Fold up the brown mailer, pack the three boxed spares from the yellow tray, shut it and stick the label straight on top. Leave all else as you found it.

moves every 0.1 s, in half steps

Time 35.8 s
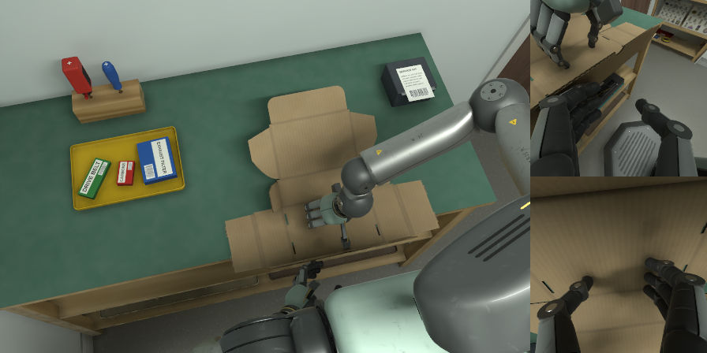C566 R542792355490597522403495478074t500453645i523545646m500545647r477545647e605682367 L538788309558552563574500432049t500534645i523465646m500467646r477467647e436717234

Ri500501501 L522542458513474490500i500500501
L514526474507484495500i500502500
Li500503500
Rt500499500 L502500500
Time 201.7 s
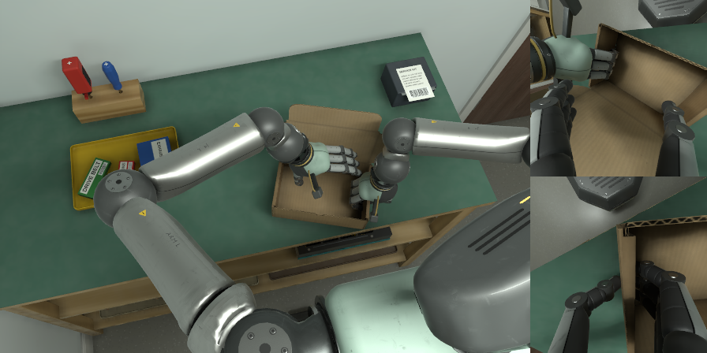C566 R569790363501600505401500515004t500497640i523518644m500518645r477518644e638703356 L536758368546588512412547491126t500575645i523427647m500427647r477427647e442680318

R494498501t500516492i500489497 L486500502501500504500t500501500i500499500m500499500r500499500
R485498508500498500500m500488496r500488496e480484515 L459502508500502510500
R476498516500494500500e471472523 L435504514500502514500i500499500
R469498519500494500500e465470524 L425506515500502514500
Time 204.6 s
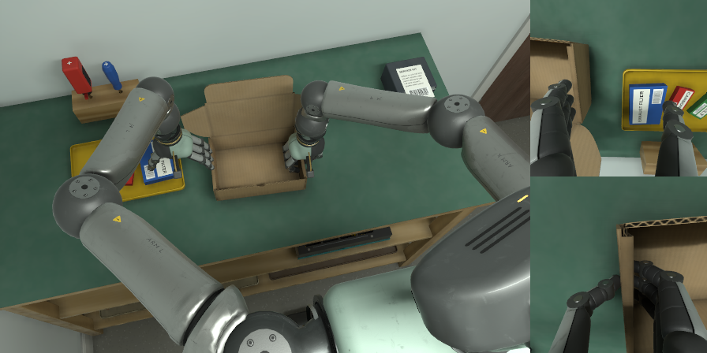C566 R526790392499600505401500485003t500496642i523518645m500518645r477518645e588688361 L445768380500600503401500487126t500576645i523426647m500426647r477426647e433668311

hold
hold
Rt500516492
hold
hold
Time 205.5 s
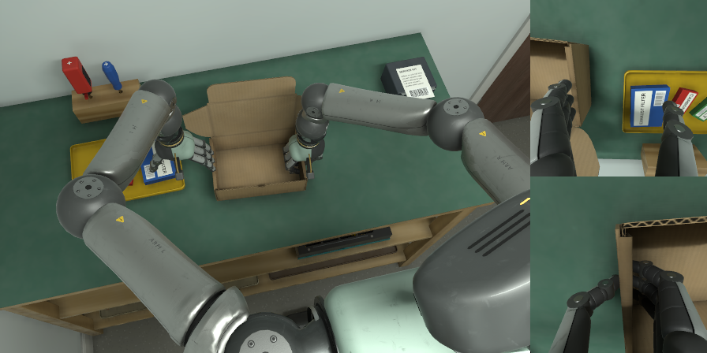C566 R526791392499600505401500486003t500496643i523517644m500517645r477517645e587689361 L446770380500600503401500487126t500576645i523426647m500426647r477426647e433669311

R504514499t500521486i500490497m500489497r500489497 L502516500
R504504499 L500516502
R504502499
hold
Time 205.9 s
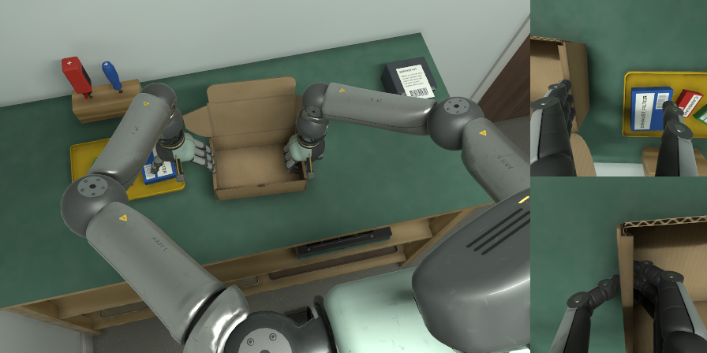C566 R526791392499600505401500485003t500497642i523518645m500518645r477518645e588689361 L445773381500600503401500487126t500576645i523426647m500426647r477426647e434671312

L504496497
hold
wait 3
L504498499
Rt500520487i500488496m500487495
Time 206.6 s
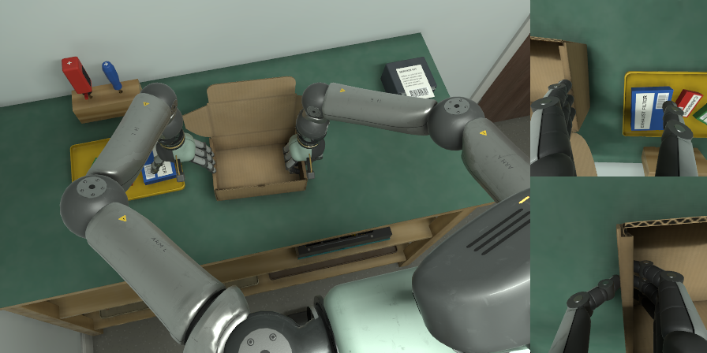C566 R526791392499600505401500486003t500497642i523518645m500518645r477518645e588689361 L446773381500600503401500487126t500576645i523426647m500426647r477426647e434670312

hold
hold
Rt500511494i500494498m500494498r500494498
Rt500501500i500500501m500500501r500500501
Rt500499500i500501500m500501500r500501500
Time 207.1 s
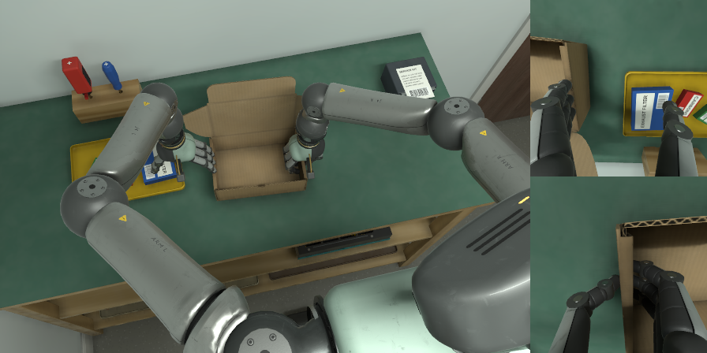C566 R526791392499600505401500486005t500496643i523518645m500518646r477518646e588689361 L446773381500600503401500487126t500576645i523426647m500426647r477426647e434670312

hold
Rt500499499i500501499m500501499r500501499
Ri500501500m500501500r500501500
Rt500495500i500505500m500505500r500505500
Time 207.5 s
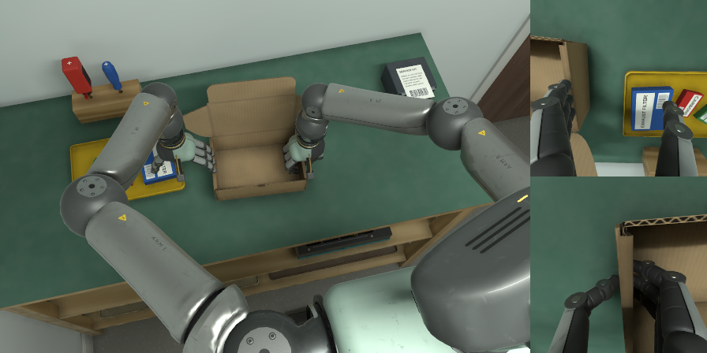C566 R526792392499600505401500486009t500494642i523520645m500520645r477520645e587689361 L446773381500600503401500487126t500576645i523426647m500426647r477426647e434670312

Rt500487502i500508501m500507501r500508501
Rt500484502m500507501r500506501
R502498498t500488502i500503501m500503501r500503501
R495484497499500508500t500492501i500501501
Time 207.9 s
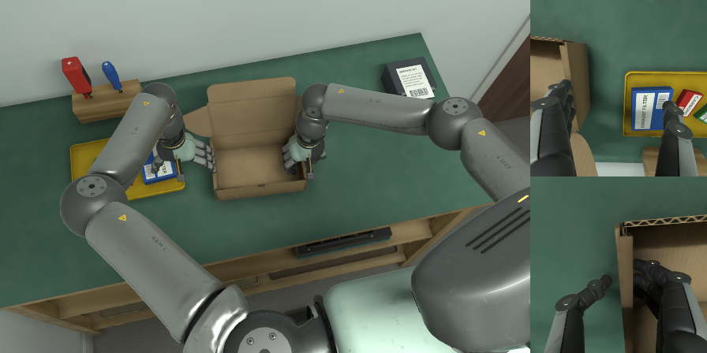C566 R526792392499600505401500486028t500481644i523527646m500527646r477526646e587689361 L446773381500600503401500487126t500576645i523426647m500426647r477426647e434670312

R487458496499502520500m500499500r500499500
R488444498498502529500t500495500i500501500m500501500r500501500
R491450497499502531500m500501500r500501500
R497462496497502533500t500497500i500499500m500499500r500499500
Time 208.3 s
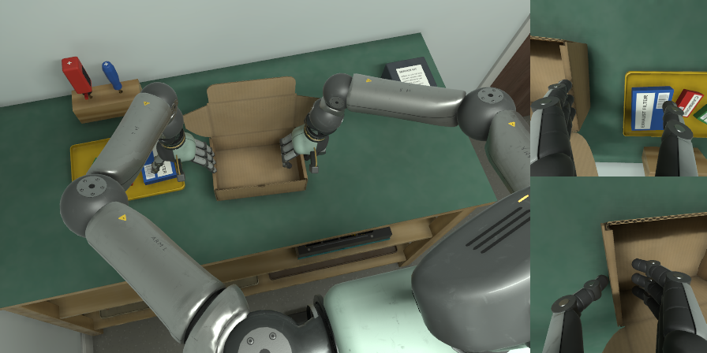C566 R522781392478597504403478487034t500475645i523528646m500527647r477527647e602687365 L446773381500600503401500487126t500576645i523426647m500426647r477426647e434670312

R502470498495500533500m500498500
R506474499495500533500t500502500i500497500m500497500r500497500
R508478499495500535500i500495500m500495500r500495500
R510482498495500533500i500495500m500496500r500496500e571516491
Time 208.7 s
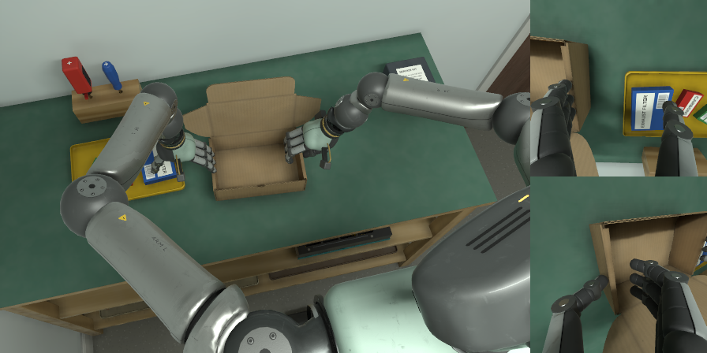C566 R523776392454589501412454489030t500476645i523524646m500523647r477523647e620691365 L446773381500600503401500487126t500576645i523426647m500426647r477426647e434670312

R512484500495500533500t500506498i500498499m500497499r500497499
R512488500496498529500t500513496i500494498m500494498r500494498
R514494500497500523500t500522492i500490497m500489497r500489497
R512498500498500516500t500525488i500487496m500487496r500487496
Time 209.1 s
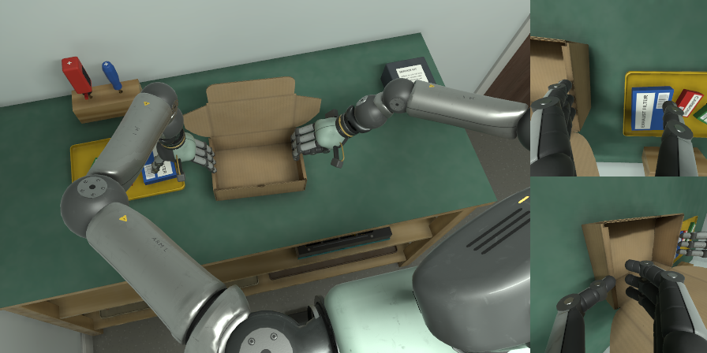C566 R525774392438579499422438490006t500491640i523516644m500515644r477515644e633694362 L446773381500600503401500487126t500576645i523426647m500426647r477426647e434671312

R514502500500500512500t500520490i500488496m500488496r500488496
R512502500499500508500t500489507i500505503m500505503r500505503
R512504498499500506500t500485509i500505504m500503503r500505504
R510508500499500506500t500489507i500506503m500504502r500506503
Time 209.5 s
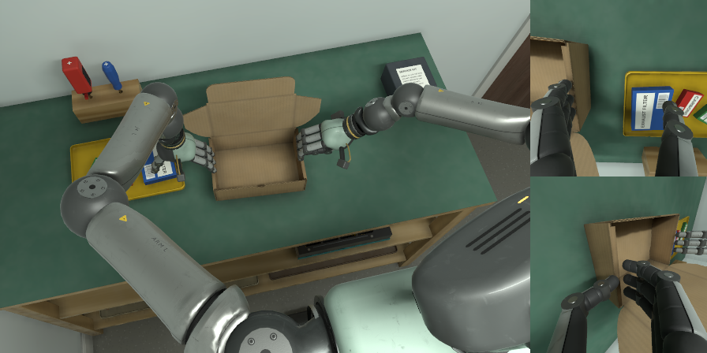C566 R527775392434575498426434490008t500489643i523515646m500515646r477514646e638697360 L446773381500600503401500487126t500576645i523426647m500426647r477426647e434671312

R506518499t500504499i500497499m500497499r500497499
R504524497t500496502i500499501m500499501r500500501
R502522498t500502500i500499500m500499500r500499500
R502520500t500494502i500500501m500500501r500501501
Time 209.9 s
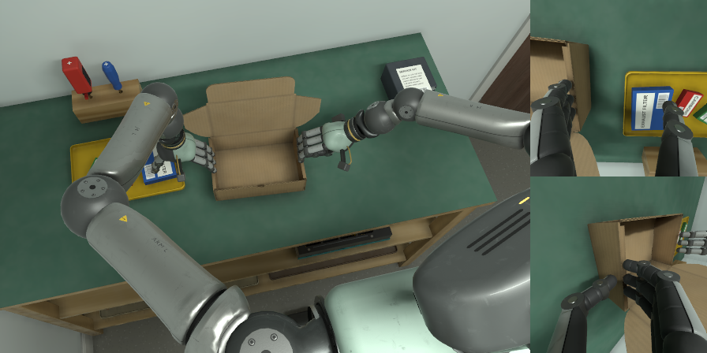C566 R527778393432573498427432490008t500488644i523515646m500514646r477514646e638699359 L446773381500600503401500487126t500576645i523426647m500426647r477426647e434671312

R504526497
R504528497i500498501
R504526497i500496501
Ri500494501m500496500
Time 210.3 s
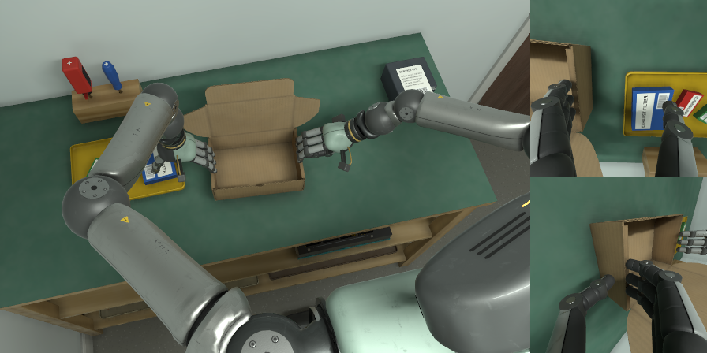C566 R527779393431572498428431490016t500485645i523519647m500518647r477517647e637700358 L446773380500600503401500487126t500576645i523426647m500426647r477426647e434671312

R503524495i500492500m500494500r500496500
Ri500491499m500493499
Ri500489498m500492498r500494499
Ri500489498m500491498
R503508493i500488498m500491498r500494498
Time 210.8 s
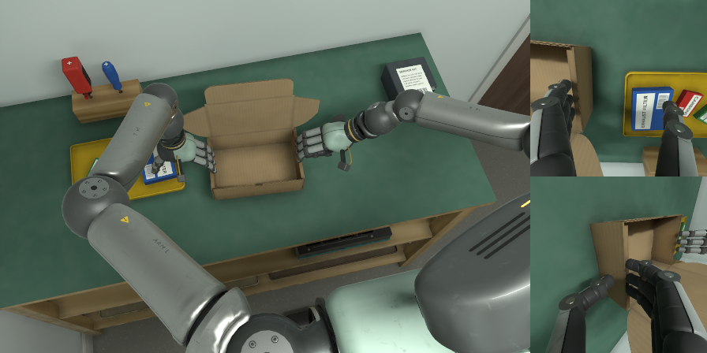C566 R527779393431572498428431490016t500484645i523519648m500518648r477517648e637700358 L446773380500600503401500487126t500576645i523426647m500426647r477426647e434671312

R503478493i500487497m500491497r500494498
R503468493m500492497r500494498
R502474498m500498499r500499500
Ri500504500m500503501r500502500
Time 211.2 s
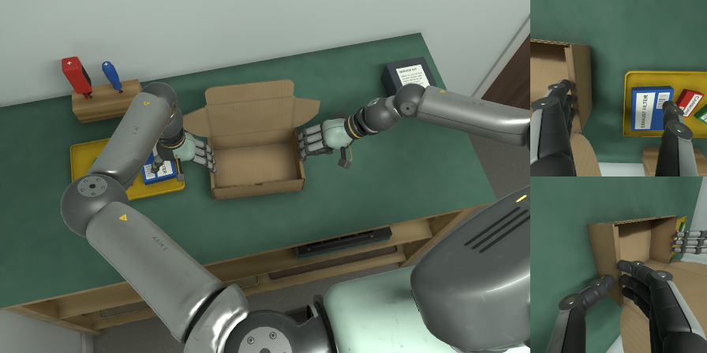C566 R527775393433574498427433490007t500484645i523507645m500509645r477511646e639697359 L446773381500600503401500487126t500576645i523426647m500426647r477426647e434671312

Ri500507501m500504501
Rm500504501
R500500498r500502501 L502494500499500506500
R498504498 L504484501497500519500
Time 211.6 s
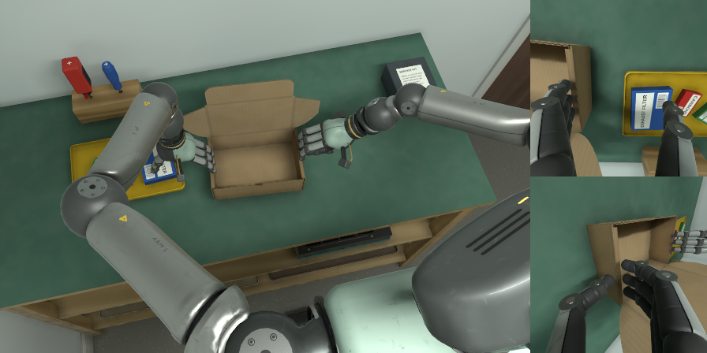C566 R527775392433574498426433490011t500484645i523513646m500513646r477513646e638697359 L446773381498600503401498487126t500576645i523426647m500426647r477426647e434670312

R496506499 L507476503496502529500
R497506496 L509476503497502531500
R497506496 L510478500497500531500
R496506499500502500500 L512482498495500531500e549482545
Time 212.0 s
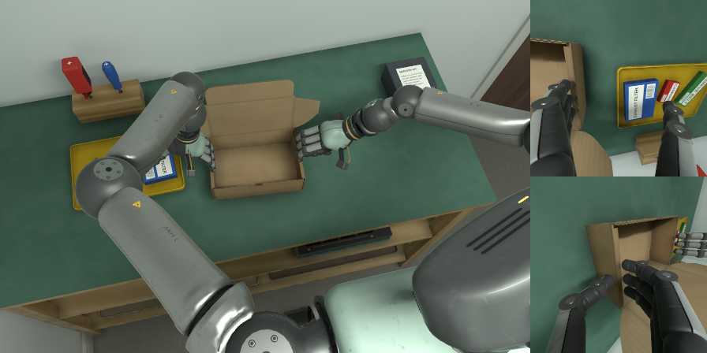C566 R526776392433574498427433490012t500484645i523514646m500514646r477514647e637698359 L446768382476597500404476488126t500576645i523426647m500426647r477426647e440667319

R498504498 L510490498495500523500e547480541
L504502499500500510500e528490526
R502500498 L500512498
L499512496
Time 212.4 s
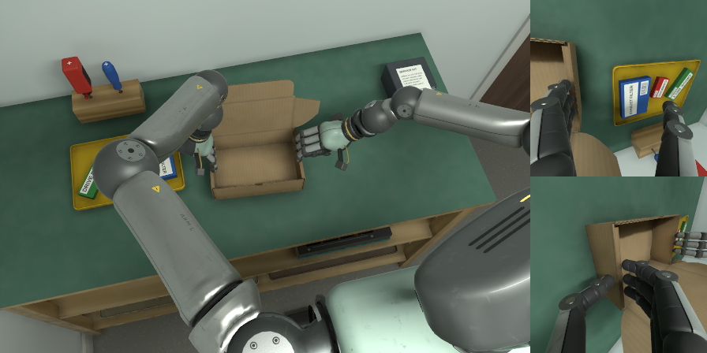C566 R526777392433574499426433491012t500484645i523514646m500514646r477514647e637699359 L447767382466594499407466488126t500576645i523425646m500426647r477426647e446664324

L499514496
L497516496498500502500m500501500
L497512496
hold
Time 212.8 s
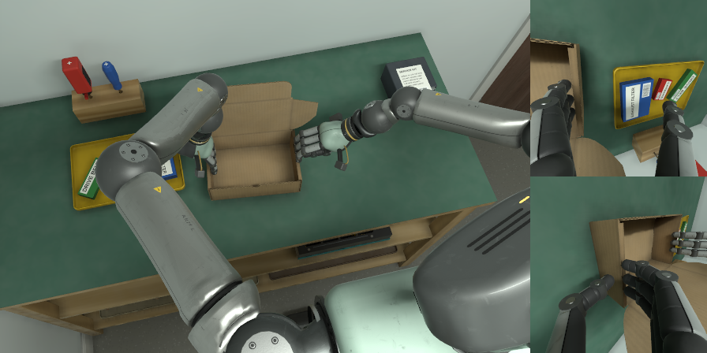C566 R526777392433574499426433491012t500484645i523514646m500514646r477514647e637699359 L447770382466594499407466489126t500576645i523425646m500426647r477426646e446666324

hold
hold
L502498498
R500498498 L500496498
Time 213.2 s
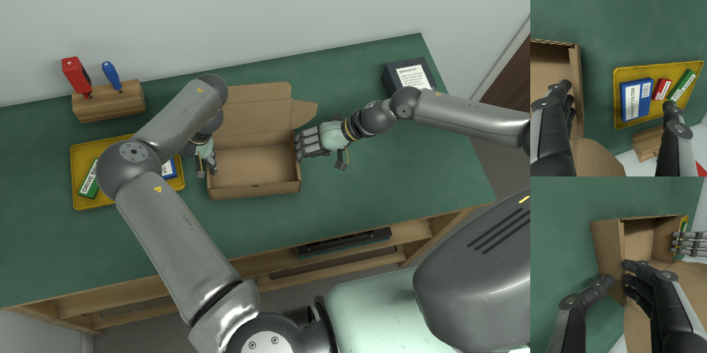C566 R526777392433574499426433491012t500484645i523514646m500514646r477514647e637699359 L447770382466594499407466489126t500576645i523426647m500426647r477426646e446666324

R497498494500502500500 L488480500500502500500
R495496491 L478464501500504500500
R495496491500502500500 L484478498
R497500492500502500500 L496502499
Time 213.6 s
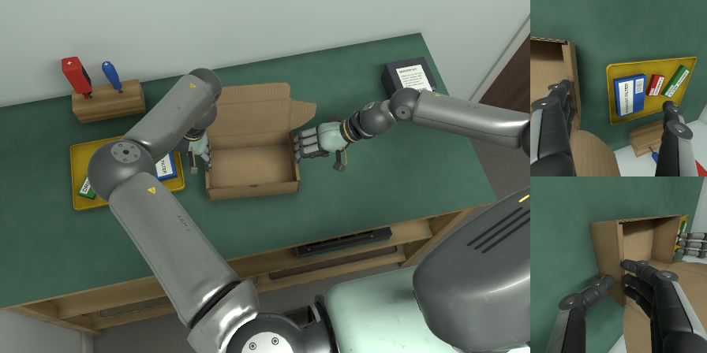C566 R525777392433574499426433492012t500484645i523514646m500514646r477514647e636699359 L444766382466594499407466490126t500576645i523426647m500426646r477426646e444663323

R499506496 L500518498
R500510498 L502518500
L500516498
hold
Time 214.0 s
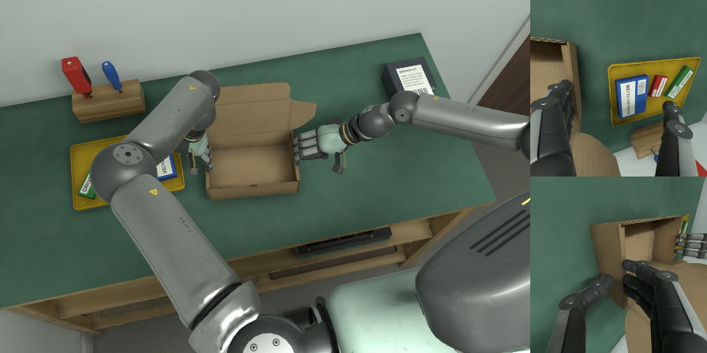C566 R524778391433574500426433492012t500484645i523514646m500514646r477514647e636700358 L444768382467594499406467490126t500576645i523426646m500427647r477427647e445665323

L497514496501500504500m500499500
L499512496
L499512496r500499500
Ri500500501
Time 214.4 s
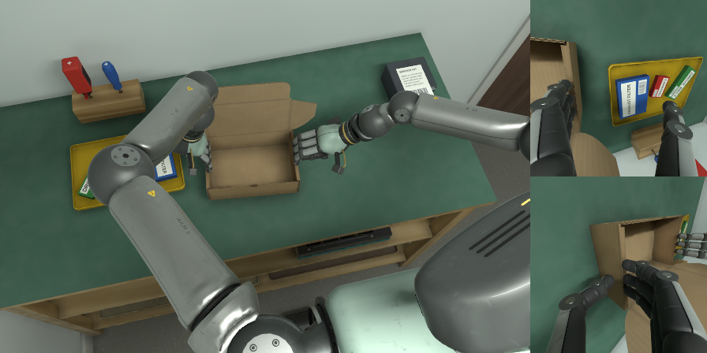C566 R524778391433574500426433492012t500484645i523514646m500514646r477514647e636700358 L444768382468595500406468490126t500576645i523426646m500427647r477427647e444665323

L499516496i500501501
L497520496
L497522496m500498500
L495524495i500503501
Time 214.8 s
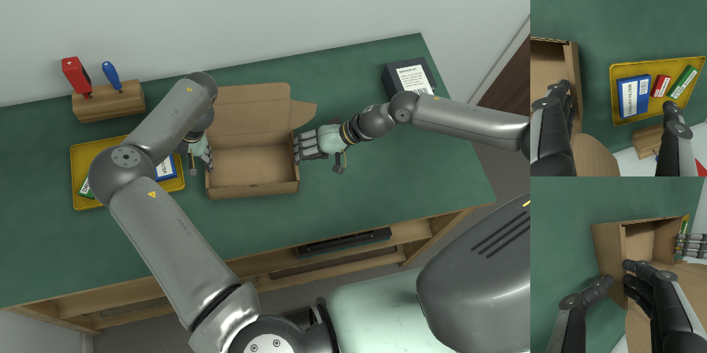C566 R524778391433574500426433492012t500484645i523515647m500514646r477514647e636700358 L444769383469595500405469490126t500576645i523424646m500424646r477424646e444665322

Ri500499500 Li500503501
Li500504501m500502501
Ri500497499 Lm500503501
Rm500498500 L499498494r500503501
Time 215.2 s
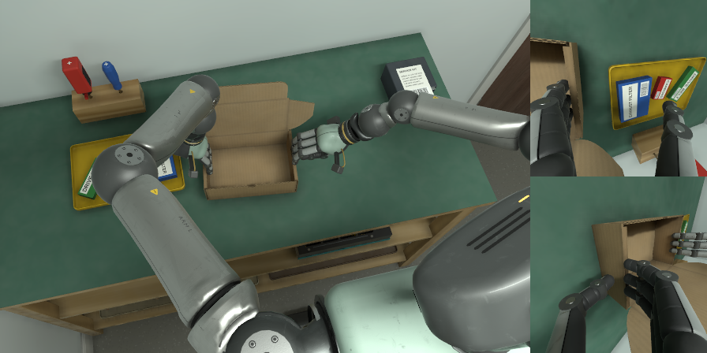C566 R524778391433574500426433492013t500484645i523517648m500515647r477514647e636700358 L444771382467594500406467490126t500576645i523425646m500424646r477424646e445667323

Ri500496498m500499500 Li500504502m500503501
Ri500495498 Li500504502m500503501r500503501
Ri500495498 Lm500503500r500503501
Ri500495498 Lt500498500i500502501m500502500r500502501
